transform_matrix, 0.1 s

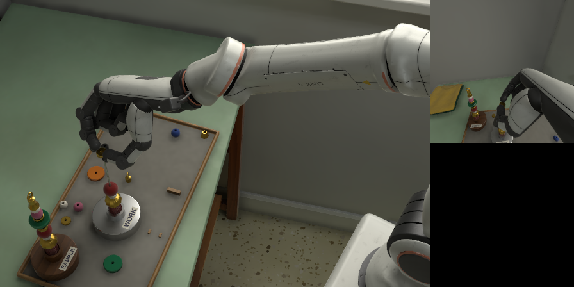R 604 129 229, 19 55 -81, 98 -18 10, 3, tips 25 47 155, 26 81 157, 9 63 92, -14 60 82, -31 58 74. Base. Camera 102 588 1144, 30 -51 -80, -86 -52 0
matrix: 0.093 0.978 0.187 0.604 0.814 -0.183 0.552 0.129 0.574 0.101 -0.813 0.229; gripper: 0.003; thumb: 0.025 0.047 0.155; index: 0.026 0.081 0.157; middle: 0.009 0.063 0.092; ring: -0.014 0.060 0.082; little: -0.031 0.058 0.074
base: 0.000 0.000 0.000

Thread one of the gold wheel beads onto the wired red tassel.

matrix: 0.093 0.978 0.187 0.604 0.813 -0.183 0.552 0.129 0.574 0.101 -0.812 0.220; gripper: 0.000; thumb: 0.025 0.052 0.153; index: 0.027 0.076 0.155; little: -0.030 0.058 0.074
